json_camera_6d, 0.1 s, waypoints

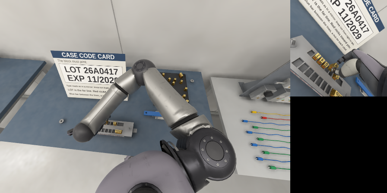R -215 131 571, 0 52 86, 10 -85 51, 2, tips 13 29 104, 13 50 105, 6 37 55, -8 35 49. Base. Head -25 59. Camera 640, 0 -51 -86
{"arm": {"position": [-0.215, 0.131, 0.571], "rotation": [-0.995, -0.082, 0.053, 0.098, -0.852, 0.514], "gripper": 0.002, "thumb": [0.013, 0.029, 0.104], "index": [0.013, 0.050, 0.105], "middle": [0.006, 0.037, 0.055], "ring": [-0.008, 0.035, 0.049]}, "base": [0.000, 0.000, 0.000], "head": [-0.429, 1.037]}

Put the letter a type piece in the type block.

{"arm": {"position": [-0.215, 0.132, 0.572], "rotation": [-0.996, -0.073, 0.045, 0.085, -0.854, 0.514], "gripper": 0.000, "thumb": [0.013, 0.036, 0.102], "index": [0.014, 0.044, 0.103], "middle": [0.006, 0.037, 0.055], "ring": [-0.008, 0.034, 0.050]}, "base": [0.001, 0.000, 0.001], "head": [-0.428, 1.034]}
